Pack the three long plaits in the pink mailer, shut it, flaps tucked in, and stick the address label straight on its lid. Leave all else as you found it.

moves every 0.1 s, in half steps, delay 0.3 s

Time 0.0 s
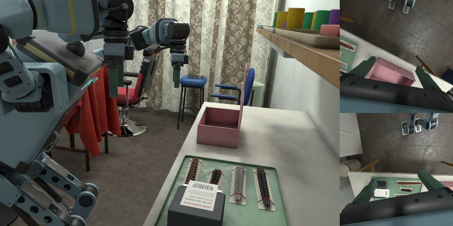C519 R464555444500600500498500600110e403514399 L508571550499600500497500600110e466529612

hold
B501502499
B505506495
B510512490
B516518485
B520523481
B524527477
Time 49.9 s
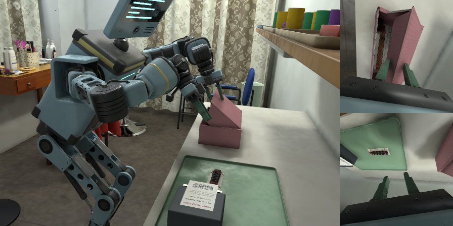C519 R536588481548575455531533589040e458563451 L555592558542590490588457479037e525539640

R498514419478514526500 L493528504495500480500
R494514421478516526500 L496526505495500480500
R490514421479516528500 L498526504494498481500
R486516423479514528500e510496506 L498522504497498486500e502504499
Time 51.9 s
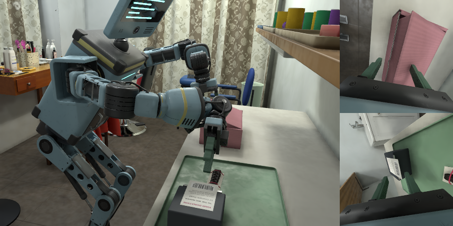C519 R527600424477547415512588546044e465564455 L546601560526596494594474477077e526543639

L495530503500498500500
L495534503
L497530502
L498526504
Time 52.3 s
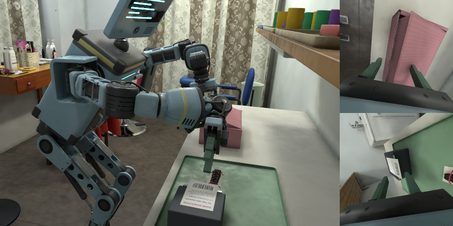C519 R527600424477547415512588546044e465564455 L546602560526596494594474477077e526543639

L499522503
L501520502
L500518500
L500512500
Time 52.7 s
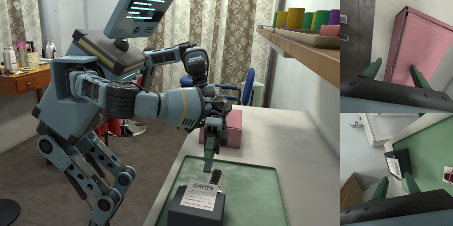C519 R527600424477547415512588546044e465564455 L545608560526596494594473477077e527546640

hold
L500510500
hold
R501502497 L501506502500498504500
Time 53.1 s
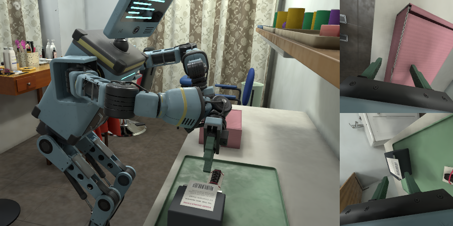C519 R526600424477547415512588546044e465564455 L545610560527596494594473478077e527547640

R499508494 L501482506497498506500
R498512488 L503450514491496508495e496478530
R495514487 L510420522483494507500e494470550
R494514485 L520414530478490510485e493478561
R496516484 L534440540473488513500e494500579
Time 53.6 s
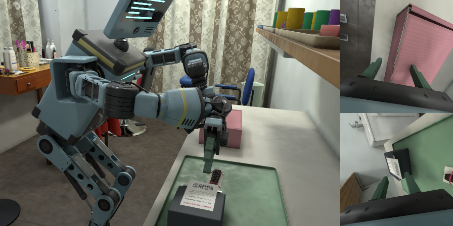C519 R526601424477547415512588546044e465564455 L545609561525596493594474478076e527547641

R495516482500502500500 L548470549468488513483
R496512484 L556490553468488513500
R497506486 L559498556467488512483
R495504487 L559502556466486513500
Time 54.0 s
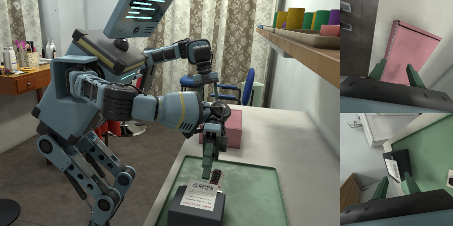C519 R525604420476547415512588546044e464565454 L549593567520596479597478489057e526543654

R494502485 L559500556467486514483
R496502484 L558498554468488513500e483536556
R496502484 L559498552467488512488e482532549
R497500486 L551498545472488511500
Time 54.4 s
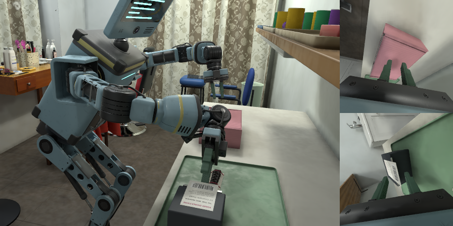C519 R524606417476547415513588545044e463566454 L561592579514590458599486503026e524552672

R498500488 L540500537479490507500
R498500492 L524500521489494504500
hold
hold
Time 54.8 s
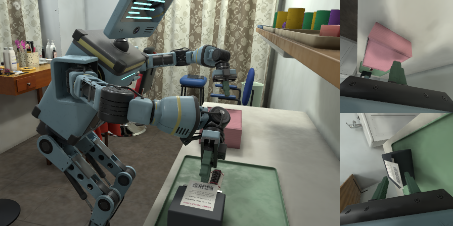C519 R523606414476547415513588545044e461566453 L573592590511579440599497514000e520560682

R500500500500500500463
hold
hold
hold
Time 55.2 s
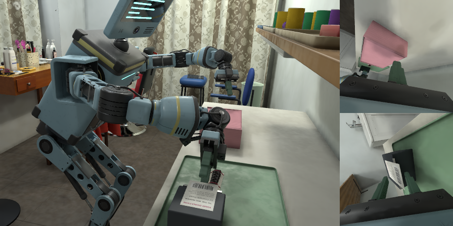C519 R523606413476547415513588545044e461567452 L576592593511576436599500517000e519562684

hold
hold
hold
hold
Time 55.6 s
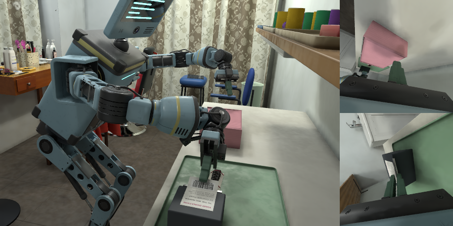C519 R523606413476547415513588545005e461566452 L576592593511576436599500517000e519562684

R500500500500500500497
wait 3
R502494503
R502472508
R503452514502498499500e499474498
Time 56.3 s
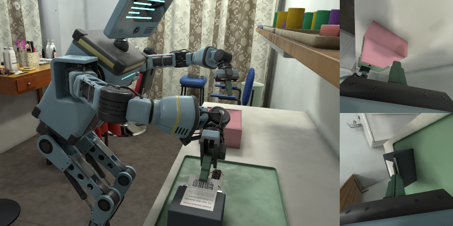C519 R523605413476547415513588545000e461566452 L576592593511576436599500517000e519562684

R504446516500496500500e495468498
R506452519500490500500
R511458531500478500500
R513470539501470502500
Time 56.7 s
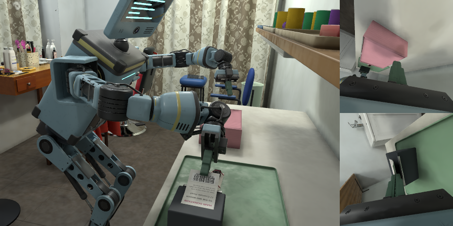C519 R524600414476547415513588545000e461564452 L576592593511576436599500517000e519562684

R516478541500464500500
R517488541500462500500
R517494543500462500500
R517494543501462502500
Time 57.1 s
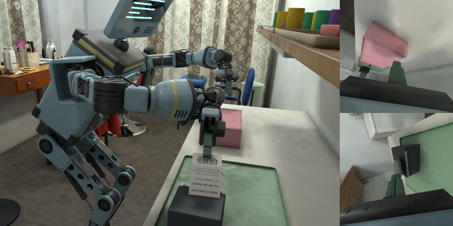C519 R526591420489547413505588547000e457559450 L576592593511576436599500517000e519562684

R517494543501462502500
R516496544502462499500
R516496544502462499500e472492486
R517494546500460500500
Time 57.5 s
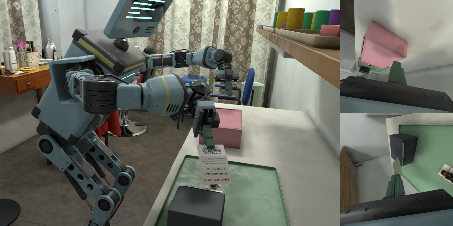C519 R529589430514547413492588547000e451558447 L576592593511576436599500517000e519562684

R516494548500460500500
R516496548501462502500
R517494550501462502500
R516494553500462500500
